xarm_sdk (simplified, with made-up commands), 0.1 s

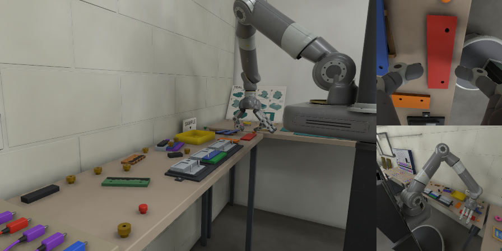R 476 -250 840, -2 0 -100, -97 -23 2, 51, tips 0 -38 160, 30 124 157, 0 36 162, -30 122 159. Base. Camera -129 963 1085, 64 -75 -17, -76 -65 1
arm.set_servo_cartesian([475.5, -249.7, 840.3, 179.1, 0.1, -76.8])
arm.set_gripper_position(283)
arm.move_thumb(0.0, -38.0, 159.9)
arm.move_index(30.3, 124.5, 157.0)
arm.move_middle(0.0, 35.9, 162.2)
arm.move_ring(-30.3, 122.0, 159.4)
base.move(0.0, 0.0, 0.0)

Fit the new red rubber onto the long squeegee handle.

arm.set_servo_cartesian([475.8, -249.2, 838.6, 179.1, 0.0, -76.8])
arm.set_gripper_position(284)
arm.move_thumb(0.0, -37.9, 160.0)
arm.move_index(30.3, 124.4, 157.1)
arm.move_middle(0.0, 36.2, 161.9)
arm.move_ring(-30.3, 125.7, 155.8)
